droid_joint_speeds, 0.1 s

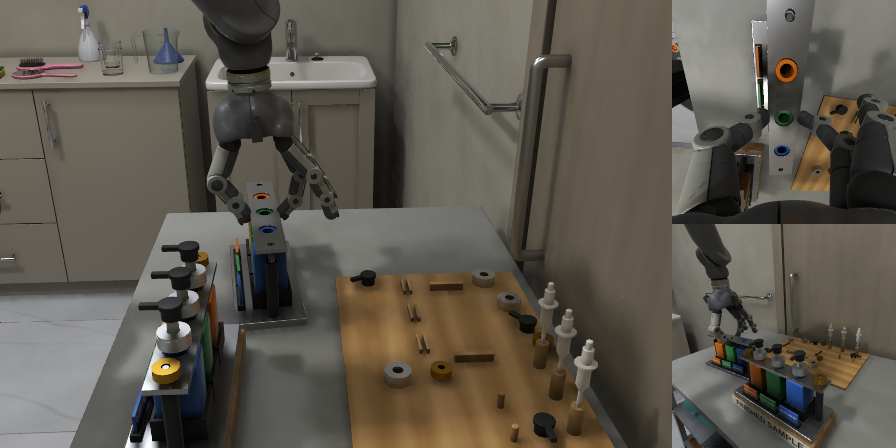R joints -32 29 15 112 -26 44 22, 437 355 131, 6 2 -100, 92 38 6, 35, tips 0 -31 175, 30 102 173, 0 28 178, -30 95 176. Torso joints 832. Camera 748 -539 537, -20 89 -42, 98 22 0

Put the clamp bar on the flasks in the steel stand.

[0.00, 0.02, -0.01, 0.01, 0.00, -0.04, 0.02, 0.87, 0.000, 0.000, 0.000, 0.000, 0.000, 0.000, 0.000, 0.000, 0.000, 0.000, 0.000, 0.000, 0.000]
